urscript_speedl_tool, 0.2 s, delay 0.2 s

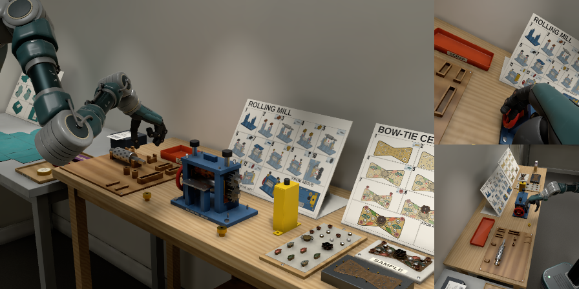R -209 467 1535, -6 99 14, 84 -3 55, 47, tips 15 16 125, 24 78 126, 6 77 125, -10 40 66, -21 39 59. Base. Camera 648, 0 29 96, 100 0 0

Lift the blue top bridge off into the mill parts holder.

speedl(in_tool([-0.169, 0.162, -0.047, -0.02, -0.15, -0.24]), a=5)
rq_move(173)
set_thumb([-0.001, -0.002, 0.000])
set_index([0.000, -0.020, 0.000])
set_middle([0.000, -0.015, 0.000])
set_ring([0.000, 0.000, 0.000])
set_little([0.000, 0.000, 0.000])
set_base([0.000, 0.000, 0.00])
